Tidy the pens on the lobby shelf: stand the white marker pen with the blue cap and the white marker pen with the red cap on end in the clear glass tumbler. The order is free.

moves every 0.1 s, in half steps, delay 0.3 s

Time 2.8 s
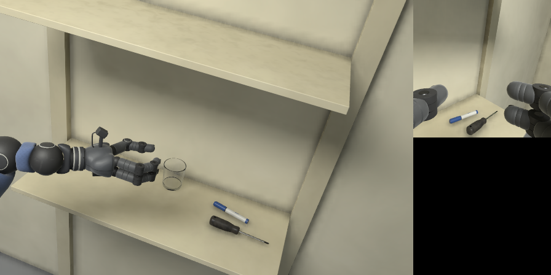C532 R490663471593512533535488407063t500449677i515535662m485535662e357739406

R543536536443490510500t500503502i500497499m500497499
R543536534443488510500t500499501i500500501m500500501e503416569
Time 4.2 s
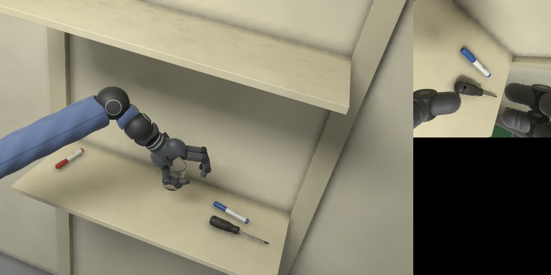C532 R524697500567573510572432517045t500465658i515533660m485533660e374671449

R534526521459458524500
R532524519463458524500
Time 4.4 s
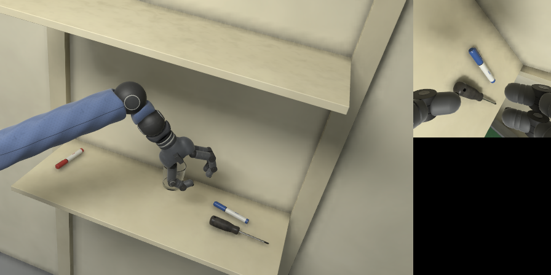C532 R528701503560580506573442537045t500465658i515533660m485533660e382659452

R531528515467460525500e614396501
R529526513474464523500e605382494
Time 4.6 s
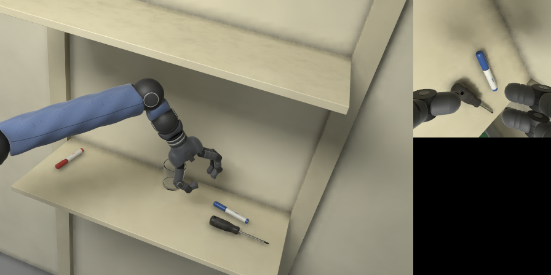C532 R531703505554584503571453552045t500465658i515533660m485533660e392648454

R521522512480468520500e601416490
R521524508486476515500e594460489
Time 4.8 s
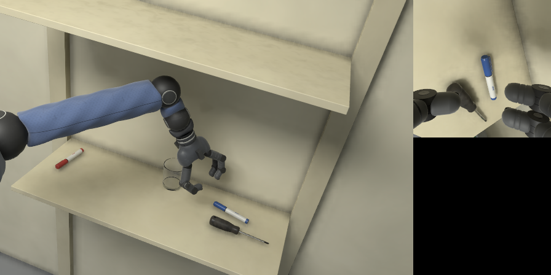C532 R535708508544590497564470571045t500465658i515533660m485533660e403640454

R516520506493486509500e565490492
R510514501498494504500e549504495
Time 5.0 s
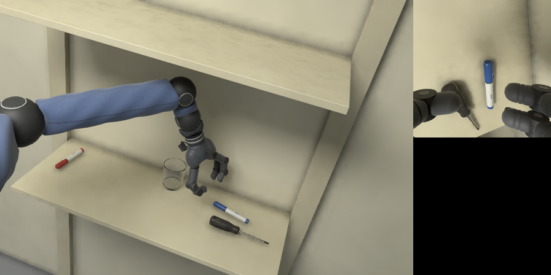C532 R537710509539592495559480578045t500465658i515533660m485533660e413630453

R504506498
hold
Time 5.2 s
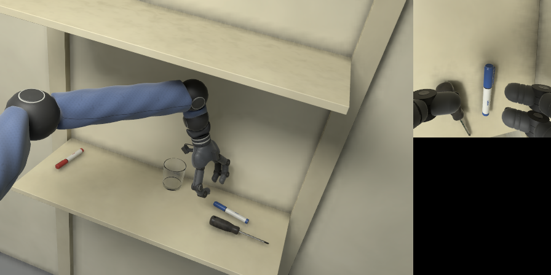C532 R539713510535594494553486583045t500465658i515533660m485533660e419627453

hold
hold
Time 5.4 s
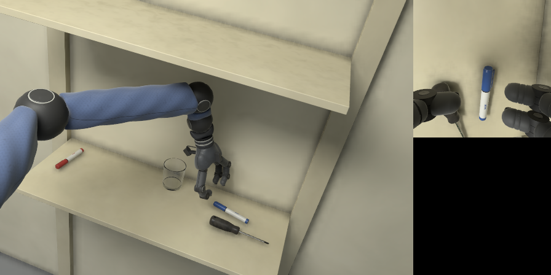C532 R540715511534594493552487584045t500465658i515533660m485533660e420628452

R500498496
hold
